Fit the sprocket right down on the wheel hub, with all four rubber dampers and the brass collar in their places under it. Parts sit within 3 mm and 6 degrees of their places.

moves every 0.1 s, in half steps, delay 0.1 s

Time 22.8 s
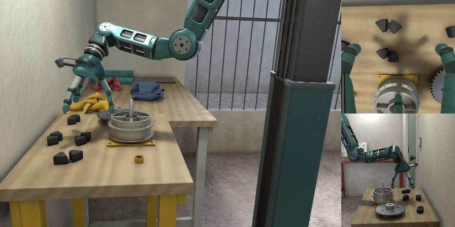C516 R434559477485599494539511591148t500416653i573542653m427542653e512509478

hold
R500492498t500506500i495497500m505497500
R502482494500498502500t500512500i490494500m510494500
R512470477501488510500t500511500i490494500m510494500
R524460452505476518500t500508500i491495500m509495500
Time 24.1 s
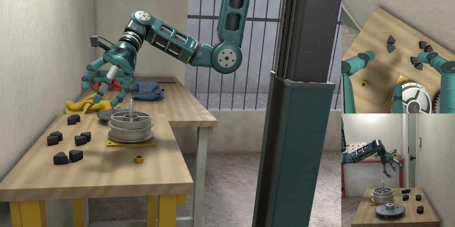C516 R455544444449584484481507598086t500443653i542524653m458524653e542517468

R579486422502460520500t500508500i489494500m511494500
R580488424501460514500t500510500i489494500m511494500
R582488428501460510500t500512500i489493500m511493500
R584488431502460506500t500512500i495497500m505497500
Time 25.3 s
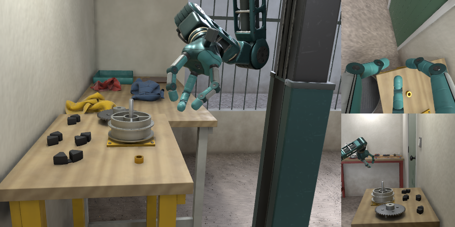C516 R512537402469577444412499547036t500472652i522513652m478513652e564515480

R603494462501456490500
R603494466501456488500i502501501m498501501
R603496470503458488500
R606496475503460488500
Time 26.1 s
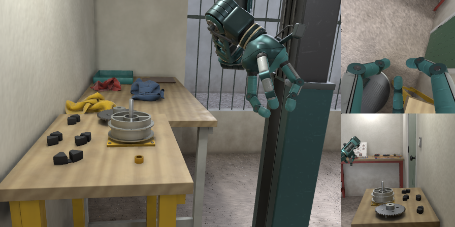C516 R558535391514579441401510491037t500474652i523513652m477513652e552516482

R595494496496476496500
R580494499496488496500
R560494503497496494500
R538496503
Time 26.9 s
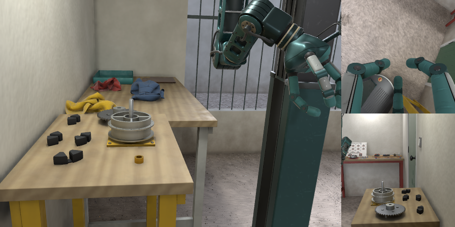C516 R580533391525577441404513476037t500474652i523513652m477513652e546516482

R500500500
B500500499
B500500490
B500500475
B500500457
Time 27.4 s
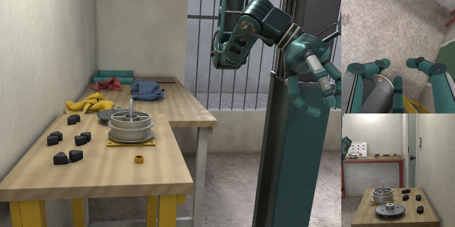C516 R580533391525577441404514477037t500474652i523513652m477513652e546516482

B500500443
R498500500 B500500434
B500500429
B500500430
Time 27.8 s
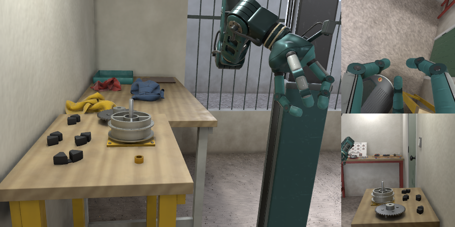C516 R568533390516577438401514491037t500474652i523513652m477513652e549516485

B500500434
B500500443
B500500457
B500500472
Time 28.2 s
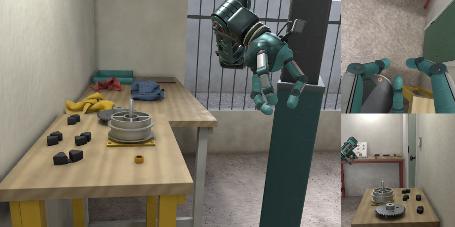C516 R553533391504577436401514510037t500474652i523513652m477513652e553516488

R502500500
B500500498
B500500500
B500500497
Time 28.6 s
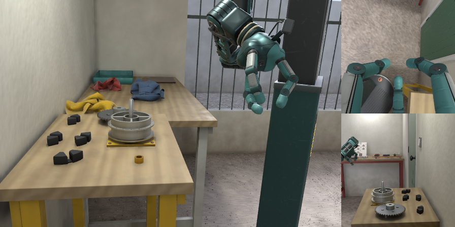C516 R550533392500577436402514516037t500474652i523513652m477513652e554516488

B500500494
B500500492
B500500491
B500500490
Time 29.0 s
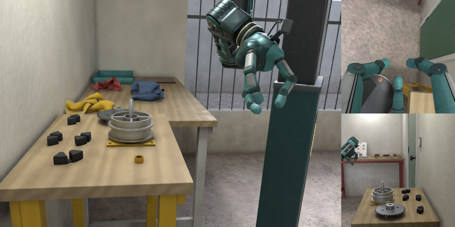C516 R548533392499577436402514517037t500474652i523513652m477513652e554516489

B500500489
B500500487
B500500486
B500500485
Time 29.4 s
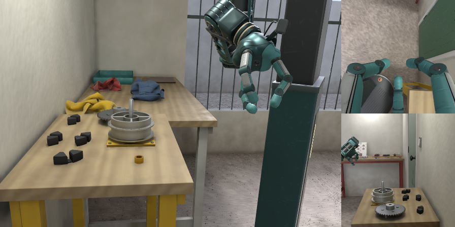C516 R546533392498577436403514520037t500474652i523513652m477513652e555516489

B500500484
B500500483
B500500483
B500500483
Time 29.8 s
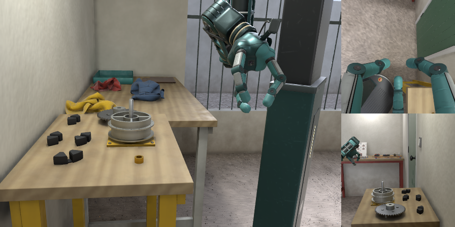C516 R543533393495577436404514524037t500474652i523513652m477513652e556516489

B500500482
B500500482
B500500482
B500500482
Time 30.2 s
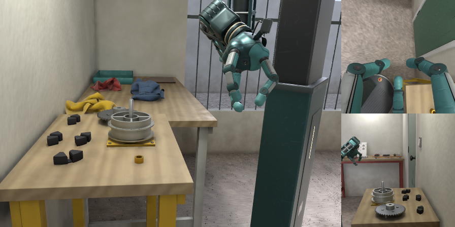C516 R539533395491577436406514530037t500474652i523513652m477513652e557516490

B500500481
B500500482
B500500482
B500500483
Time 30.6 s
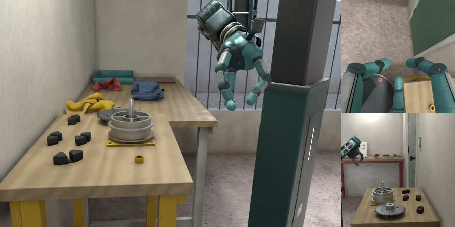C516 R535533396488577437407514534037t500474652i523513652m477513652e558516490

B500500484
B500500485
B500500486
B500500487
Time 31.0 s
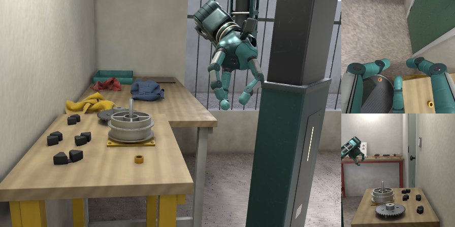C516 R532533398485577438409514539037t500474652i523513652m477513652e560516491

B500500488
B500500489
B500500490
B500500492
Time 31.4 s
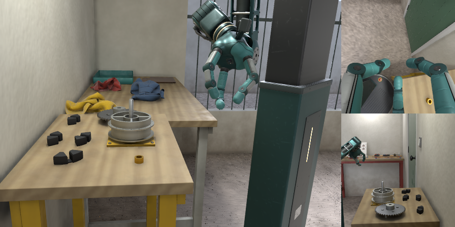C516 R530533399483577438410514542037t500474652i523513652m477513652e561516491

B500500493
B500500495
B500500496
hold
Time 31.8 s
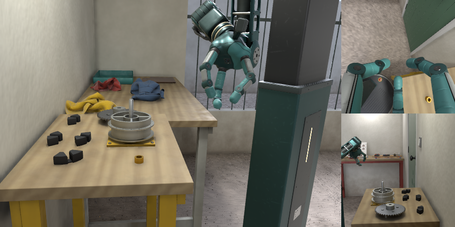C516 R528533400481577439411514544037t500474652i523513652m477513652e561516491

hold
hold
hold
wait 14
B499500501
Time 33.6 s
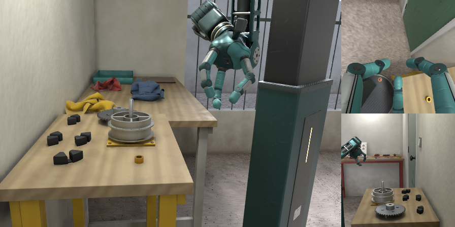C516 R528533400481577439411514544037t500474652i523513652m477513652e561516491

B490500511
B475499528
B460498545
B453498552
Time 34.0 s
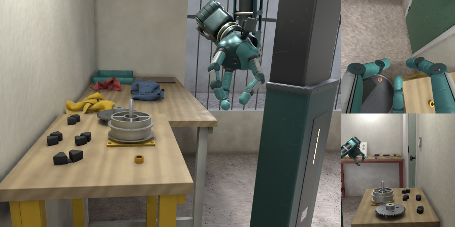C516 R535533395485576437409514539037t500474652i523513652m477513652e563516488

B456498548
B468499536
B485500516
B498500493
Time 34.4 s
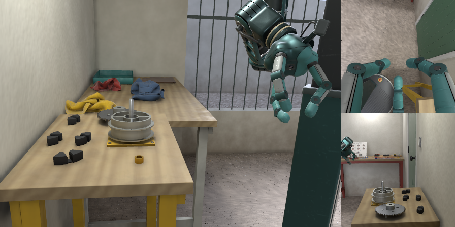C516 R559533378492577437405513528037t500474652i523513652m477513652e573516476

B502500473
B502500455
R502500496 B500500442
B500500434
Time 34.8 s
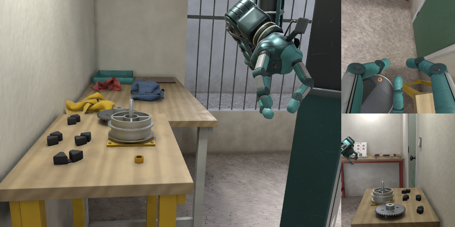C516 R550533383487577437408514536037t500474652i523513652m477513652e575516476

B499500433
B500500439
B500500451
B500500466
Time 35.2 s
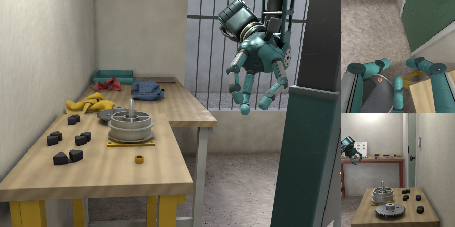C516 R539533389475577441416513552037t500474652i523513652m477513652e580516477

B500500484
R504500496 B506500497
B517500502
B531500502
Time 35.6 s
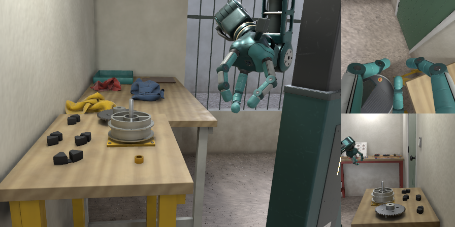C516 R535533393472577442418513556037t500474652i523513652m477513652e580516479

B544500501
B554500501
B561500500
B565500500
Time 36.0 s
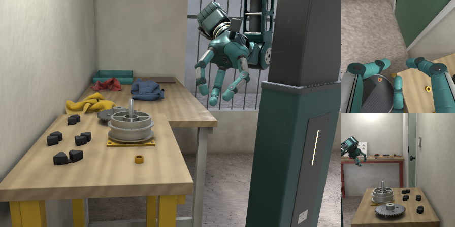C516 R524533408473577442418514556037t500474652i523513652m477513652e571516491

B565500500
B562500500
B556500500
B547500500
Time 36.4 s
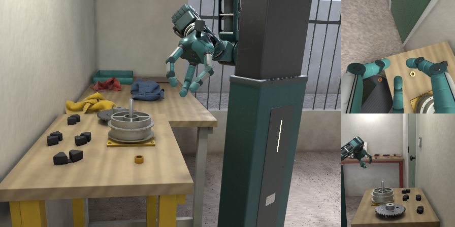C516 R508533430473577442418514556037t500474652i523513652m477513652e555516513

B535500500
B522500500
hold
hold
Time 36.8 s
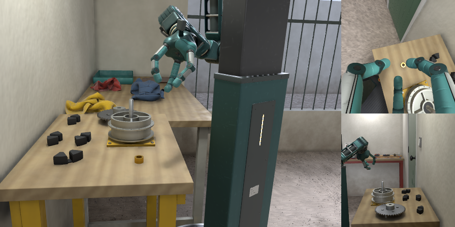C516 R500533441473577441418514556037t500474652i523513652m477513652e546516526

hold
hold
hold
hold
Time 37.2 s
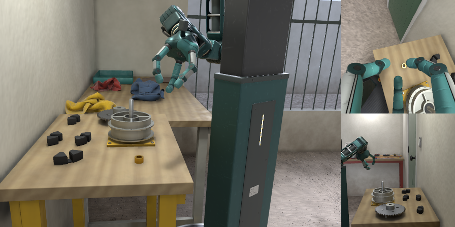C516 R501533439473577442418513556037t500474652i523513652m477513652e546516525

hold
hold
hold
hold
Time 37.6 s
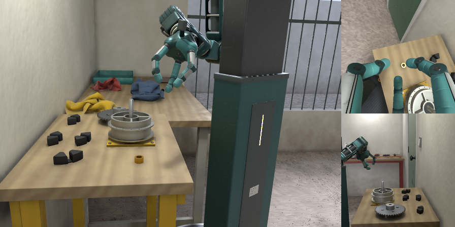C516 R501533440473577442418514556037t500474652i523513652m477513652e546516525

hold
R496498500506500497500
R494498498517500491500
R489508491536500483500
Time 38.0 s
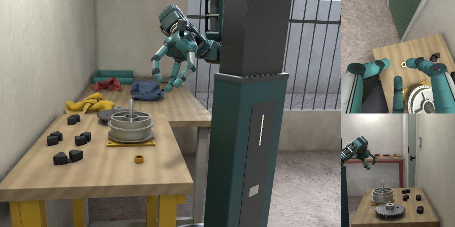C516 R500533440474579444418513556037t500474652i523513652m477513652e545516525

R481522486552500476500
R469544481556500475500
R459566481552498478500
R455584482535484491500
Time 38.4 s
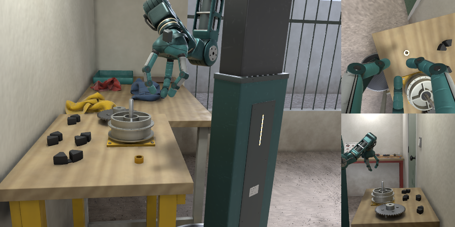C516 R495542437490597479420504559037t500474652i523513652m477513652e526516504

R457594486516466501500
R461598491507452507500
R462594493507446507500
R466584493512448501500
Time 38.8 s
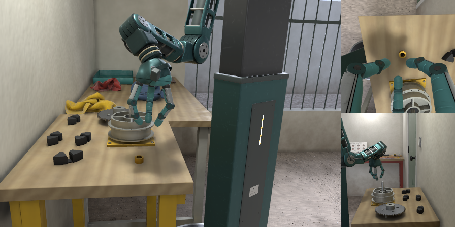C516 R486562435492599487405497532037t500474652i523513652m477513652e518513496

R472572494516458495500
R480554494519470494500
R490540497517480493500
R496528500510490495500
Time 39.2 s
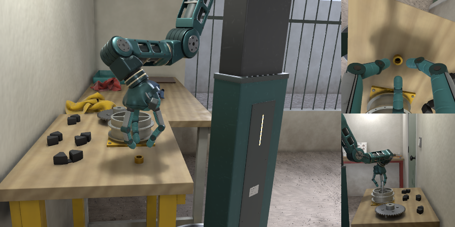C516 R482573434498600496401498510037t500474652i523513652m477513652e511509488

R500518502506498497500
R500508502
hold
hold
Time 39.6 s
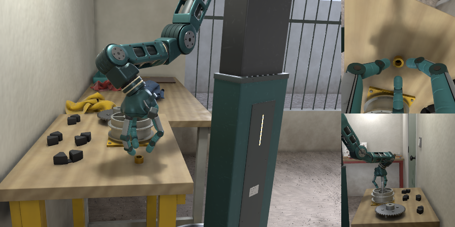C516 R482577434500600500400500507037t500474652i523513652m477513652e507506484

R500512500
R500524500
R500530502
R500528500t500502500i498499500m502499500
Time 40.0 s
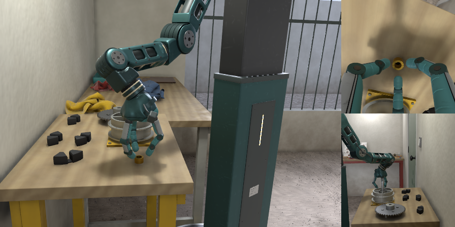C516 R482580434500600500400500508037t500474652i523513652m477513652e507505483

R500520500t500503499i496498498m504498498
R500512500t500501500i498499500m502499500
Rt500502499i497498499m503498499
R500502500t500500501i501500501m499500501
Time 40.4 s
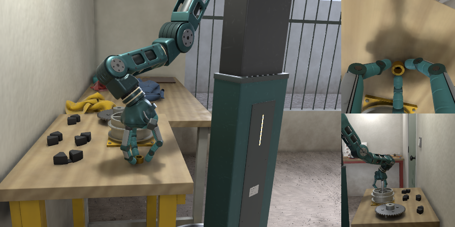C516 R482584434500600500400500508031t500476652i521512652m479512652e506504482

Rt500502499i497499499m503499499
Rt500500501i500500501m500500501
Rt500504501i497498501m503498501
hold
Rt500501500i499499500m501499500
Rt500505498i493496497m507496497
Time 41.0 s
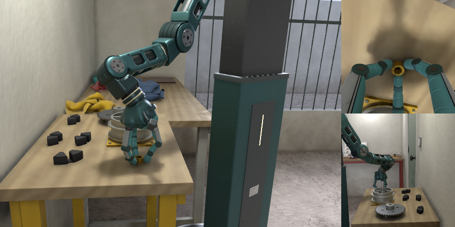C516 R482584434500600500400500508025t500479653i518510653m482510653e506504482

Rt500506498
Rt500505498
hold
hold
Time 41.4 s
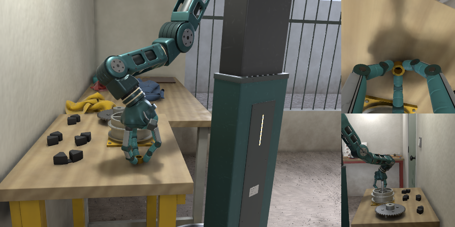C516 R482584434500600500400500508020t500481652i516509652m484509652e506504482

R500494500498492502500i494497498
R500486500494482503500m506497498
R502478502485466511500
R502472502478454520500
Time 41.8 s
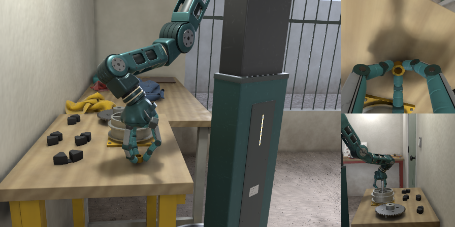C516 R481583434499600498400499502020t500481652i516509652m484509652e506505483

R503468506473446530500
R503466508471444536500
R501468512473442540500
R497466514476442544500
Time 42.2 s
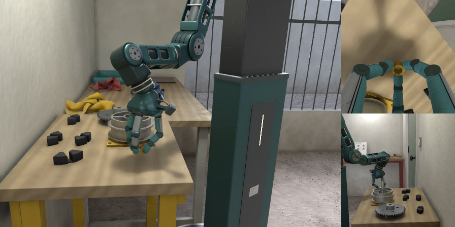C516 R482576434484596477408477468020t500481652i516509652m484509652e517512493

R497466516484442549500
R496464520494442550500
R496464526504442548500
R493462532514442545500
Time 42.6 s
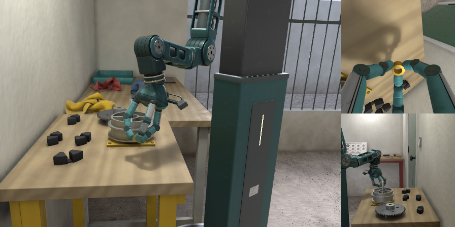C516 R480569437469584455441446440020t500481652i516509652m484509652e528516505

R493462536522444544500
R491464539529444540500
R490466545533444541500
R488466549535446539500
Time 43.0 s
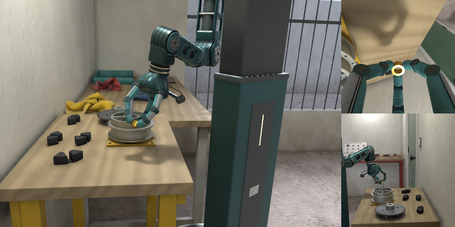C516 R479561445463579452489445417020t500481652i516509652m484509652e534517512

R488468553539446535500
R487470555542448530500
R487470555546446522500
R485472555551446510500
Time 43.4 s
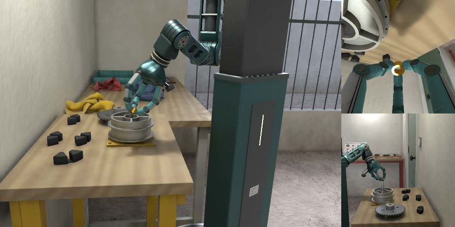C516 R476554456460582458535472411020t500481652i516509652m484509652e538517519

R485476557552448498500
R485480555551448490500
R486484553548448482500
R486486551544448476500
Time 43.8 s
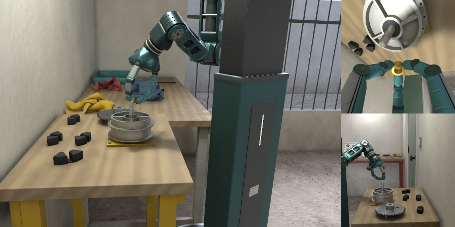C516 R473549468472593477568502427020t500481652i516509652m484509652e538517519

R486492545534452473500
R489498535526458474500
R494502526518472481500
R497504516509486489500
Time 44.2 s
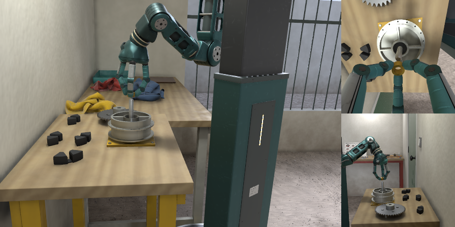C516 R471547478494600496589503455020t500481652i516509652m484509652e534517514

R499504508504494494500
hold
R500500498500500500500
hold
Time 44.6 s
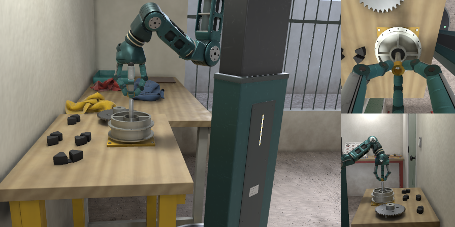C516 R471548480500600500592500461020t500481652i516509652m484509652e532517513

hold
R500504500500500498500
R500508498
R500512498
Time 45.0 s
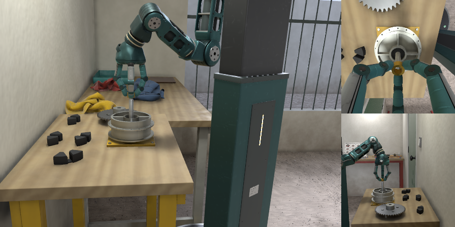C516 R471549480501600500592499461020t500481652i516509652m484509652e532517513

R500514500
R500520500
R500526500
R500536500
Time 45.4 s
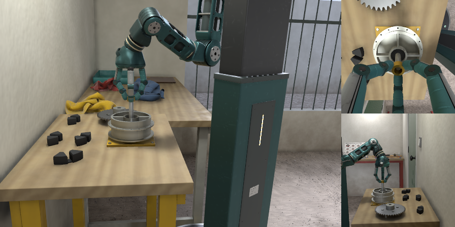C516 R470553479501600500592499461020t500481652i516509652m484509652e533517513

R500540500
R500542500
R500538500
R500528500
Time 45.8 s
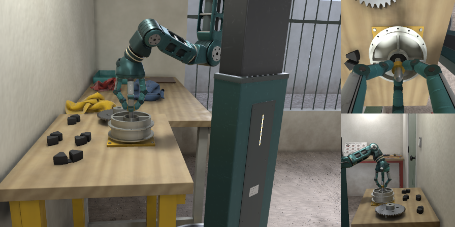C516 R470561479501600500592499461020t500481652i516509652m484509652e534517515

R500518500
R500512500
R500508500t500502499i495497498m504498498
R500504500t500501500i498499499m501499499
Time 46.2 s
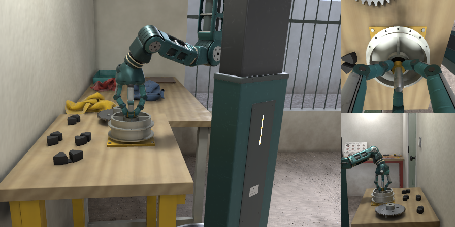C516 R470564479501600500592499461020t500481652i516509652m484509652e535517515

Rt500499500i501500500m499500500
Ri501501500m499501500
Rt500498500i502501500m498501500
Rt500497500i502501500m498501500
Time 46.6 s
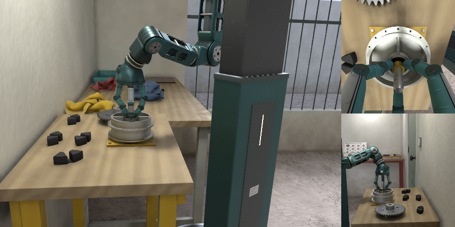C516 R470565479501600500592499461023t500480652i518510653m483510652e535517515

Rt500496500m498501500
Rm498501500
Rt500497500
hold
Rt500499501m498501501
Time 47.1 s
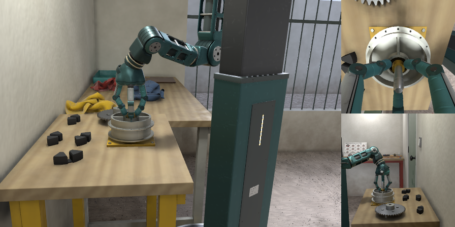C516 R470565479501600500592499461028t500476652i519511653m481511652e535517515

Rt500501501
Rt500501500
R500500500t500498500i504502500m495503500
R500488500500500498500t500491500i508505500m489506500
R500468500t500487500i512507500m484509500
R498436498498500502500t500491500m491505500
